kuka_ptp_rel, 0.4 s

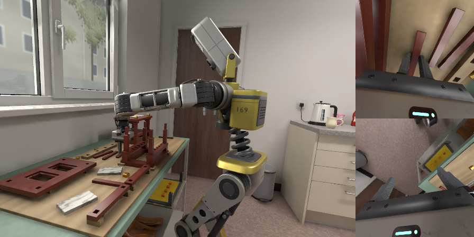R joints 101 87 -82 129 -78 104 -125, 300 -340 245, 0 0 -100, 20 98 0, 110. L joints 76 39 -95 73 83 -74 -26, 526 248 24, 0 0 -100, 88 48 0, 23. Torso joints 377. Base. Camera -289 789 357, 62 -78 -13, -78 -62 5

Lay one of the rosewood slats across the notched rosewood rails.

L: PTP_REL {A1 0.74, A2 0.39, A3 0.31, A4 0.96, A5 0.17, A6 -0.94, A7 0.45}
L: GRIP(0.0)
